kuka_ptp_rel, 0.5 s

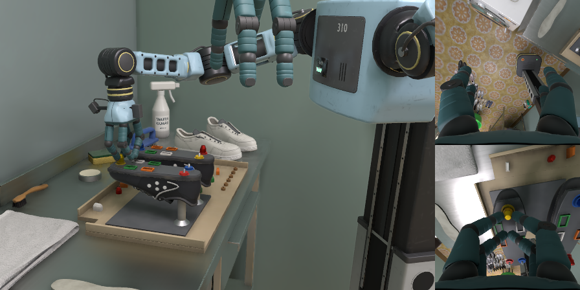R joints 62 31 -60 75 68 -98 162, 544 -190 1080, -7 5 -100, -58 -82 0, 11, tips 18 -12 131, 19 14 131, -19 8 129, -19 -7 129. L joints -11 128 20 93 -52 93 -75, 430 389 1361, 0 0 -100, 0 -100 0, 112, tips 19 66 131, 19 -66 131, -19 -66 131, -19 66 131. Torso joints 890. Base. Camera 574 853 1413, -23 -93 -28, -97 23 3

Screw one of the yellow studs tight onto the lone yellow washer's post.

R: PTP_REL {A1 3.86, A2 1.76, A3 -6.44, A4 0.47, A5 1.03, A6 0.07, A7 -56.95}
R: GRIP(17.7)
R: SET_thumb({thumb_x 0.0, thumb_y -3.7, thumb_z 0.3})
R: SET_index({index_x 0.0, index_y 3.5, index_z 0.2})
R: SET_middle({middle_x 0.0, middle_y 5.6, middle_z 0.7})
R: SET_ring({ring_x 0.0, ring_y -5.2, ring_z 0.8})
L: PTP_REL {A1 0.30, A2 -0.14, A3 -0.09, A4 0.24, A5 -0.06, A6 0.07, A7 0.10}
